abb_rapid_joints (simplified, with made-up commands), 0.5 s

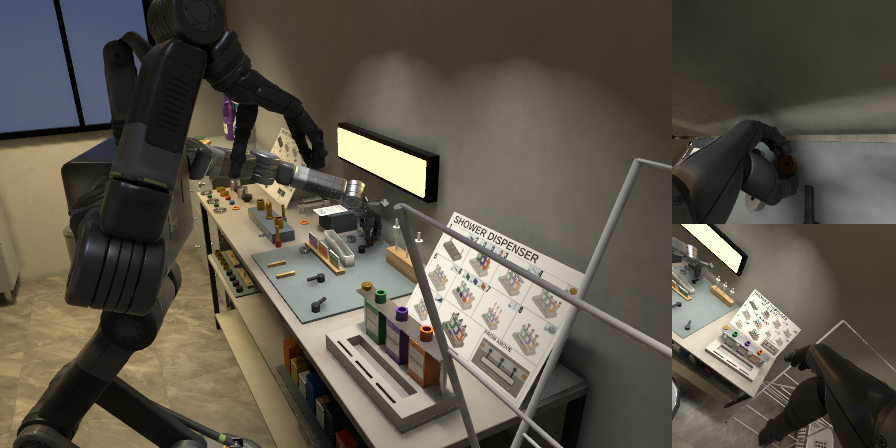R joints 107 67 -39 103 -75 115 -162, 322 -342 549, 0 0 -100, 89 45 0, 96, tips 15 -12 123, 21 106 124, 4 106 125, -13 107 122, -28 104 102. L joints 64 51 -79 52 45 -56 77, 570 559 27, 0 0 -100, -53 -85 0, 35, tips 15 -22 124, 24 -72 126, 6 -72 125, -10 -40 66, -22 -40 60. Torso joints 307. Base. Camera 380 -1049 736, 4 93 -37, 100 -5 -2
T_ROB_R: MoveAbsJ [107.0,67.4,-38.8,103.2,-75.1,115.1,-161.9], v10, fine, tool0;
T_ROB_R: g_MoveTo 96.0;
T_ROB_R: Set_thumb [15.0,-12.1,123.1];
T_ROB_R: Set_index [21.1,105.7,124.2];
T_ROB_R: Set_middle [4.0,106.3,125.3];
T_ROB_R: Set_ring [-12.5,106.7,121.6];
T_ROB_R: Set_little [-28.1,104.4,102.2];
T_ROB_L: MoveAbsJ [63.8,50.7,-79.3,52.2,44.6,-56.1,77.2], v10, fine, tool0;
T_ROB_L: g_MoveTo 34.9;
T_ROB_L: Set_thumb [15.2,-22.1,124.1];
T_ROB_L: Set_index [24.0,-72.2,125.6];
T_ROB_L: Set_middle [6.2,-71.9,125.2];
T_ROB_L: Set_ring [-9.7,-40.3,65.9];
T_ROB_L: Set_little [-21.6,-39.5,59.6];
Set_torso [307.4];
Set_base [0.0,0.0,0.0];

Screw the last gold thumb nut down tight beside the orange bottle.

T_ROB_R: Set_thumb [14.9,-12.0,123.1];
T_ROB_L: MoveAbsJ [63.7,50.7,-79.3,52.4,44.4,-56.0,77.4], v10, fine, tool0;
T_ROB_L: g_MoveTo 24.0;
T_ROB_L: Set_thumb [15.2,-27.1,124.1];
T_ROB_L: Set_index [24.0,-65.2,125.6];
T_ROB_L: Set_middle [6.2,-66.9,125.2];
T_ROB_L: Set_ring [-9.7,-40.3,66.0];
T_ROB_L: Set_little [-21.5,-39.5,59.6];
Set_base [0.1,0.1,0.0];
